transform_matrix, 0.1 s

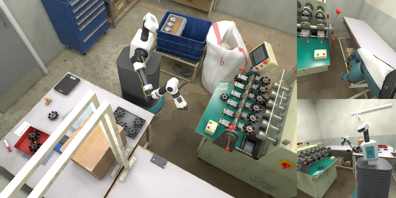R 553 -470 1046, 22 22 -95, 72 -70 0, 25, tips 15 19 124, 15 75 126, 6 43 75, -10 40 66, -22 39 59. Base. Camera 571 -1331 2469, -18 50 -85, 94 34 0
matrix: 0.664 0.715 0.219 0.553 0.681 -0.699 0.220 -0.470 0.311 0.003 -0.950 1.046; gripper: 0.025; thumb: 0.015 0.019 0.124; index: 0.015 0.075 0.126; middle: 0.006 0.043 0.075; ring: -0.010 0.040 0.066; little: -0.022 0.039 0.059
base: 0.000 0.000 0.000

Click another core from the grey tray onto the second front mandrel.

matrix: 0.664 0.715 0.219 0.552 0.681 -0.699 0.218 -0.469 0.309 0.004 -0.951 1.047; ring: -0.010 0.041 0.066; little: -0.021 0.038 0.060
base: -0.029 -0.001 -0.118
